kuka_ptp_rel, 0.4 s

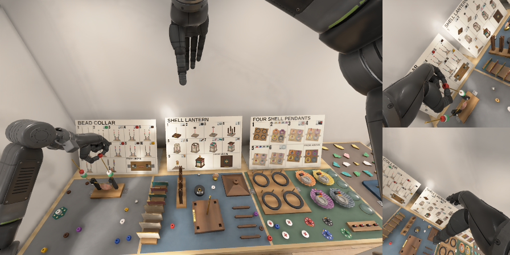R joints 128 14 -78 83 -91 102 -112, 438 0 579, 0 0 -100, 100 0 0, 96, tips 15 -12 123, 21 106 124, 4 106 125, -13 107 122, -28 104 102. L joints 32 42 -1 108 57 -96 -6, 470 332 251, 0 0 -100, -90 43 0, 4, tips 18 -33 106, 18 -60 108, 7 -44 64, -10 -41 57, -22 -42 52. Torso joints 349. Base. Head -3 36. Camera 84 -3 675, 80 -4 -60, -5 -100 0

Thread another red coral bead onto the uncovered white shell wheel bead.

L: PTP_REL {A1 -2.83, A2 -0.38, A3 0.23, A4 -0.17, A5 -0.98, A6 2.46, A7 -1.10}
L: GRIP(0.6)
